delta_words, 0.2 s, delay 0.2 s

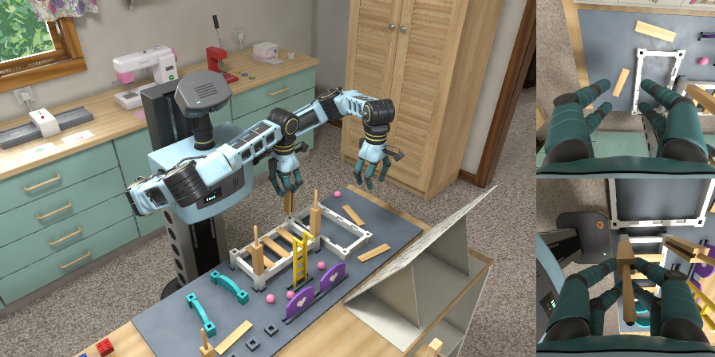R 20 731 1003, 0 100 -1, 65 -1 -76, 15, tips 19 -15 130, 19 15 131, -19 7 131, -19 -3 131. L 278 721 1026, 0 100 0, -73 0 -68, 39, tips 19 28 131, 19 -27 131, -19 -27 131, -19 27 131. Base. Camera 923, -2 57 82, 100 4 0

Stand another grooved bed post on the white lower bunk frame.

R down 6 away 1 ccw 1 close 15t500519491i500470483m500472481r500529479 L right 0t500500499i500499500m500499500r500500500 B500500500
